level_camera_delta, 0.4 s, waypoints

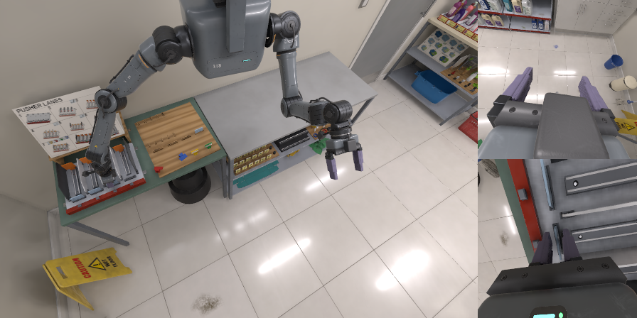R -699 1171 491, -22 97 -11, -47 0 88, 24. L 402 648 331, 26 62 -74, -94 0 -33, 94. Base. Camera 2075, 4 87 50, 100 -4 0

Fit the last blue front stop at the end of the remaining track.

R506447507500500500500
